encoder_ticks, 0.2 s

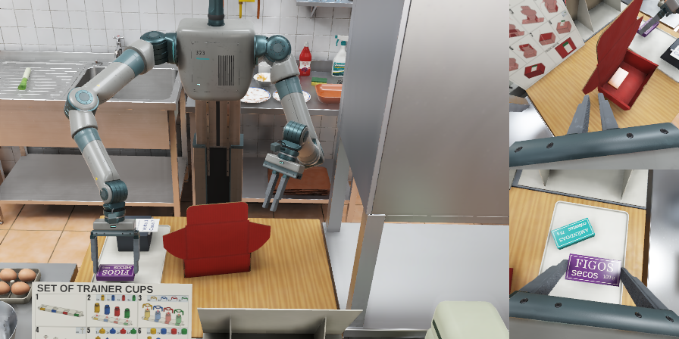R joints 80 32 -118 68 75 -39 49, 788 -299 64, 37 1 -93, 1 -100 0, 119. L joints 31 19 -12 111 39 -103 -8, 664 203 239, 43 -31 -85, -58 -81 0, 19. Torso joints 928. Base. Camera 2089 94 1264, -85 3 -53, 2 100 3
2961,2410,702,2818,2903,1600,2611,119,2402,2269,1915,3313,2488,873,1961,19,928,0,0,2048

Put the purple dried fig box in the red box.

3007,2434,708,2884,2895,1557,2635,112,2401,2269,1915,3314,2488,872,1962,19,928,0,0,2048
